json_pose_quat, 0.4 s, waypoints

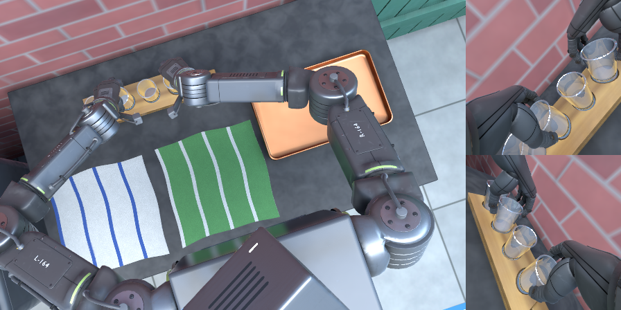R 535 70 74, 0 0 -100, 90 43 0, 42, tips 13 13 104, 16 69 105, 3 67 105, -10 61 102, -23 63 92. L 536 218 74, 0 0 -100, -99 16 0, 42, tips 12 -12 105, 17 -68 105, 3 -66 106, -10 -60 102, -23 -62 92. Base. Camera 214 12 1125, 8 -3 -100, -31 -95 0
{"right": {"position": [0.535, 0.070, 0.074], "rotation": [0.001, -0.536, -0.844, -0.001], "gripper": 0.042, "thumb": [0.013, 0.013, 0.104], "index": [0.016, 0.069, 0.105], "middle": [0.003, 0.067, 0.105], "ring": [-0.010, 0.061, 0.102], "little": [-0.023, 0.063, 0.092]}, "left": {"position": [0.536, 0.218, 0.074], "rotation": [0.003, 0.647, -0.762, 0.000], "gripper": 0.042, "thumb": [0.012, -0.012, 0.105], "index": [0.017, -0.068, 0.105], "middle": [0.003, -0.066, 0.106], "ring": [-0.010, -0.060, 0.102], "little": [-0.023, -0.062, 0.092]}, "base": [0.000, 0.000, 0.000]}

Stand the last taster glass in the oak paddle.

{"right": {"position": [0.534, 0.071, 0.066], "rotation": [0.002, -0.537, -0.843, 0.000], "gripper": 0.028, "thumb": [0.014, 0.032, 0.100], "index": [0.016, 0.056, 0.104], "middle": [0.004, 0.059, 0.103]}, "left": {"position": [0.535, 0.218, 0.065], "rotation": [0.002, 0.648, -0.762, 0.000], "gripper": 0.028, "thumb": [0.012, -0.033, 0.101], "index": [0.017, -0.055, 0.103], "middle": [0.003, -0.057, 0.103], "little": [-0.023, -0.061, 0.092]}}
